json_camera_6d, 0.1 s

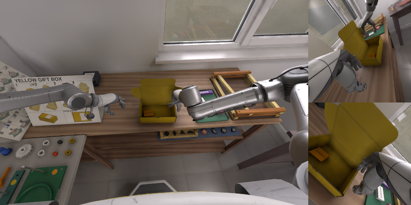R 133 17 736, 8 61 79, -18 -77 61, 50, tips 13 18 134, 25 84 136, 7 84 135, -11 85 132. L -204 44 687, 11 55 83, -76 58 -29, 49, tips 13 -18 134, 25 -83 135, 7 -83 135, -11 -84 131. Base. Camera 697, 0 -63 -78
{"right": {"position": [0.133, 0.017, 0.736], "rotation": [-0.980, 0.194, -0.045, -0.180, -0.768, 0.615], "gripper": 0.050, "thumb": [0.013, 0.018, 0.134], "index": [0.025, 0.084, 0.136], "middle": [0.007, 0.084, 0.135], "ring": [-0.011, 0.085, 0.132]}, "left": {"position": [-0.204, 0.044, 0.687], "rotation": [0.640, 0.599, -0.482, -0.761, 0.580, -0.289], "gripper": 0.049, "thumb": [0.013, -0.018, 0.134], "index": [0.025, -0.083, 0.135], "middle": [0.007, -0.083, 0.135], "ring": [-0.011, -0.084, 0.131]}, "base": [0.000, 0.000, 0.000]}

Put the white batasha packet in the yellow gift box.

{"right": {"position": [0.183, 0.013, 0.740], "rotation": [-0.978, 0.203, -0.052, -0.191, -0.765, 0.615], "gripper": 0.052, "thumb": [0.013, 0.018, 0.134], "index": [0.025, 0.085, 0.136], "middle": [0.007, 0.085, 0.135], "ring": [-0.011, 0.086, 0.132]}, "left": {"position": [-0.203, 0.044, 0.687], "rotation": [0.640, 0.599, -0.481, -0.761, 0.580, -0.290], "gripper": 0.049, "thumb": [0.013, -0.019, 0.134], "index": [0.025, -0.083, 0.135], "middle": [0.007, -0.083, 0.135], "ring": [-0.011, -0.083, 0.131]}, "base": [0.000, 0.000, 0.000]}
